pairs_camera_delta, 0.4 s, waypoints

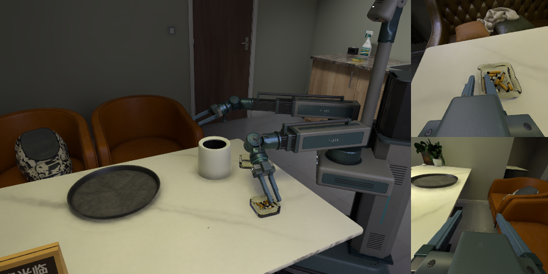R -45 -89 1578, -88 43 -21, -38 -38 84, 80. L 249 224 1038, 25 84 -47, -95 13 -27, 22. Camera 666, -1 -91 -41

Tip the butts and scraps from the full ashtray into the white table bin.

R: position x=+0 y=+0 z=+0 rotation rx=+0.0 ry=+0.0 rz=+0.0 | L: position x=+0 y=+0 z=+0 rotation rx=+0.0 ry=-0.2 rz=+0.4 grip=-22
